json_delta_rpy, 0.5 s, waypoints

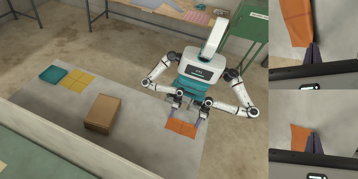R 358 -75 24, 34 1 -94, -94 -1 -34, 2. L 354 151 25, 34 0 -94, -94 -1 -34, 2. Base. Camera 1291 -120 1327, -62 -21 -75, -40 91 7

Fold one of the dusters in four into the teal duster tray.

{"right": {"position": {"x": -12.8, "y": -0.3, "z": 2.1}, "rotation": {"roll": 0.0, "pitch": 1.9, "yaw": 0.0}, "grip": 0.22}, "left": {"position": {"x": -11.8, "y": -0.3, "z": 2.0}, "rotation": {"roll": 0.0, "pitch": 1.9, "yaw": 0.0}, "grip": 0.22}, "base": {"forward": 0.2, "left": 0.0, "turn_left": 0.0}}
